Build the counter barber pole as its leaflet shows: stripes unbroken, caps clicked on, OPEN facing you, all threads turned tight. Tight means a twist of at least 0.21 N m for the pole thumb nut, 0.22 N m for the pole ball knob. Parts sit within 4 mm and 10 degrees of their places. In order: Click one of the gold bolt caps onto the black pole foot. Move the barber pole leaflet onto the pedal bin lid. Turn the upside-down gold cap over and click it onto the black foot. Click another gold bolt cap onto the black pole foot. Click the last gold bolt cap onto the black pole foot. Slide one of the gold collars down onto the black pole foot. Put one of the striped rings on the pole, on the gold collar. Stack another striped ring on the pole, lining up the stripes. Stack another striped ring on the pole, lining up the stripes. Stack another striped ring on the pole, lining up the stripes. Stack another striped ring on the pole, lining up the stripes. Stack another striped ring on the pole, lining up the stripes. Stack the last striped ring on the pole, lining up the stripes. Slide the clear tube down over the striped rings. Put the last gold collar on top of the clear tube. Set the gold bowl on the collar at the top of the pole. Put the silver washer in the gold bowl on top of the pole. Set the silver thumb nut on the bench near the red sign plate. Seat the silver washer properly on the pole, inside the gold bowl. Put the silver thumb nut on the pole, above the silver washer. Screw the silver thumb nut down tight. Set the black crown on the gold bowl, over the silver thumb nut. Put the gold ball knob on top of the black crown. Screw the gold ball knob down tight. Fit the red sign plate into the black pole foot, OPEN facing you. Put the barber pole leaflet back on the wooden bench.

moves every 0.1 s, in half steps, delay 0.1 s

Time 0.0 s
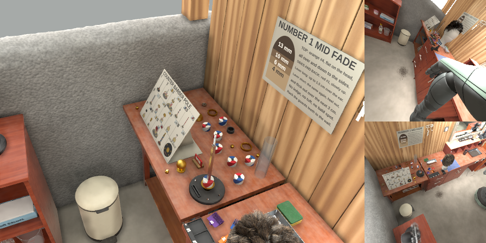C540 R516719145500600500515500599115t519487648i527625649m505626650r484626645e495730067

hold
R493502497500498500500
R483508492500492498500
R466516487500484498500
R451520483499478496500
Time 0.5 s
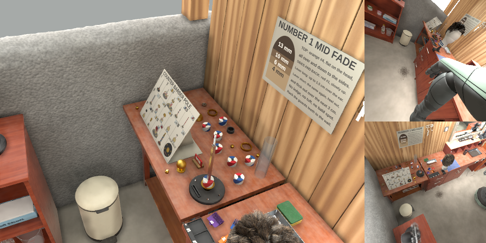C540 R512721143501600500509500600115t519487648i527625649m505626650r484626645e493732064

R434528475499472496500
R419536469499466494500
R406542463501458494500
R395546459501454494500
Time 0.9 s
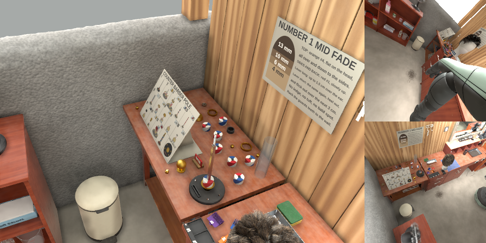C540 R494728137506600501483500599115t519487648i527625649m505626650r484626645e485737054

R391548457501452494500
R391548457503452493500
R399546460503454495500
R408542463504458497500
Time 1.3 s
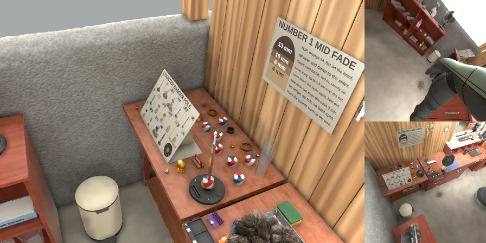C540 R471739127511599506449500586115t519487648i527625649m505626650r484626645e478741039

R423534469502466498500
R440528476502472498500
R457520484502480500500
R472514490502488502500
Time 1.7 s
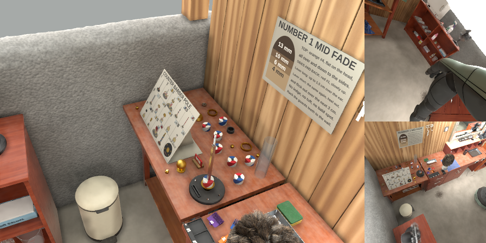C540 R458745122512599510433501574115t519487648i527625649m505626650r484626645e476742032

R485508492500494502500
hold
hold
R500500502500500500500
B501500501
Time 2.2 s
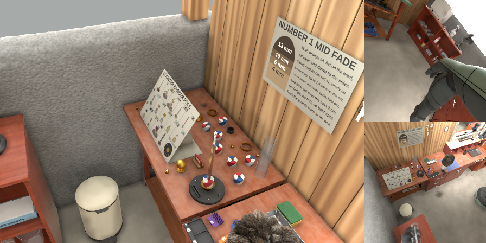C540 R455746121511599511430500571115t519487648i527625649m505626650r484626645e475742030

B505500504
B511500508
B517500512
B522500515
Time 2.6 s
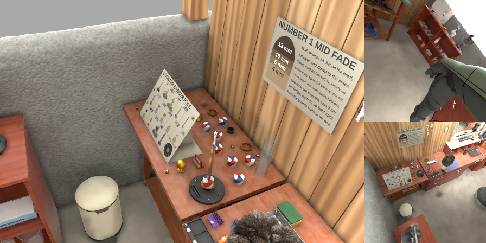C540 R454746123511599512429500570115t519487648i527625649m505626650r484626645e475742032

B527500519
B531501523
R498500500 B536501526
B541501527
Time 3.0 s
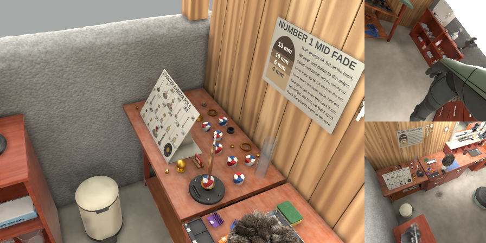C540 R448746135510599512424500565115t519487648i527625649m505626650r484626645e475742048

B545501530
B549502534
B552502537
B555502538
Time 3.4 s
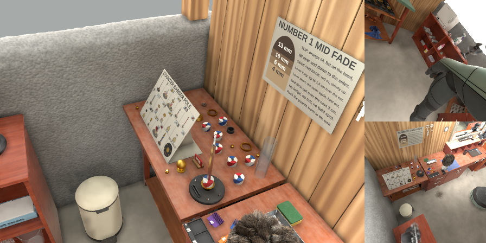C540 R437746152509599513418500557115t519487648i527625649m505626650r484626645e472742069

B558502539
B560502541
B562503543
B564503545
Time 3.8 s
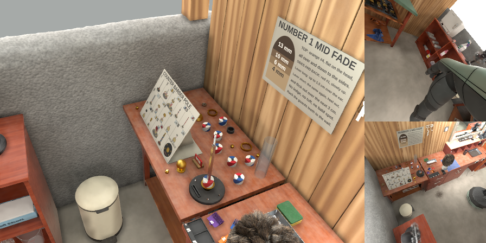C540 R423746170508599514413500548115t519487648i527625649m505626650r484626645e468742088

B564503544
B565503544
B565503544
R498500499500498500500 B565503544
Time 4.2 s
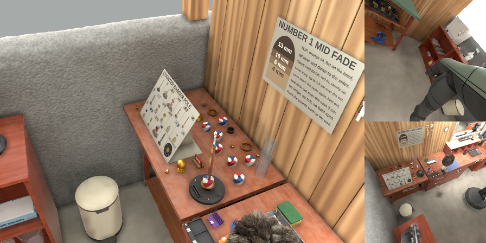C540 R400746192505599515406500534115t519487648i527625649m505626650r484626645e456742122

B564503543
B563503542
B561503542
B558502540
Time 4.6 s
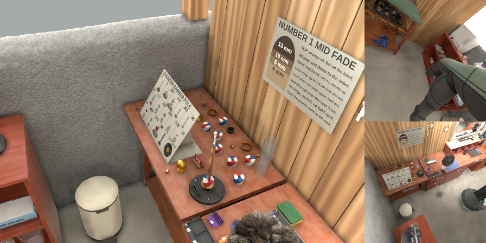C540 R376746209503599515402500520115t519487648i527625649m505626650r484626645e442742147

B556502537
B553502537
B550502535
B546502531
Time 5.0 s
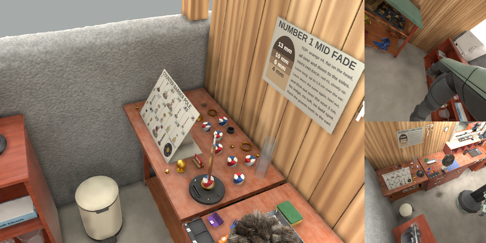C540 R355746220501599516400500508115t519487648i527625649m505626650r484626645e428742166

B542502528
B537501525
B533501522
B528501520
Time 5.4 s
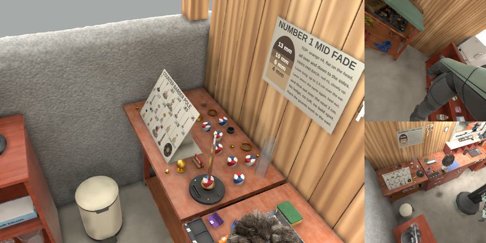C540 R340746226500599516400500500115t519487648i527625649m505626650r484626645e419742176

R502500501 B524501516
R502500501500502500500 B518501511
B513501508
B507501506
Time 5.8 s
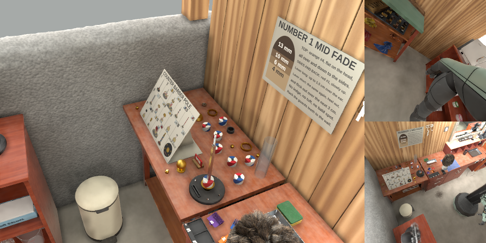C540 R329746230500599515400500496115t519487648i527625649m505626650r484626645e410742184

B503501503
R501498498 B502501499
B505501494
B509501489
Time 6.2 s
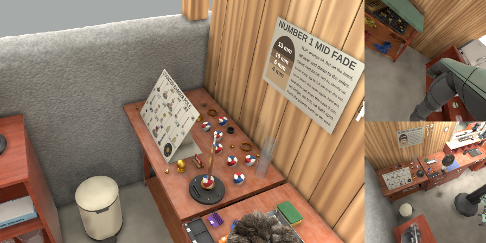C540 R328746231499599516400500496115t519487648i527625649m505626650r484626645e409742186

B513500483
B517500476
R502500501 B520500471
B523500466
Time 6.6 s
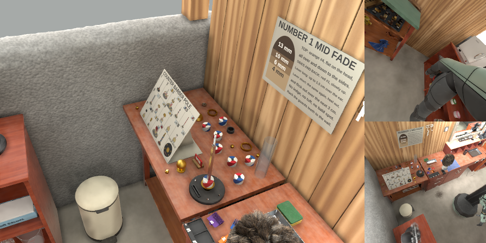C540 R328746240500599516400500500115t519487648i527625649m505626650r484626645e407742190

B526499461
B530499455
R501500503 B533499452
B536498448
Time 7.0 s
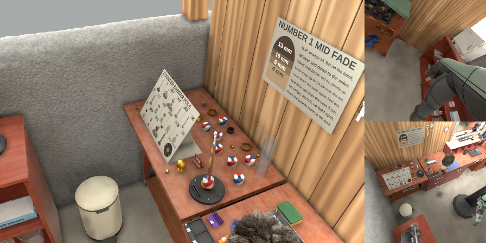C540 R329746261502599516401500511115t519487648i527625649m505626650r484626645e402742205

B538498444
B540497442
B543497439
B546497438
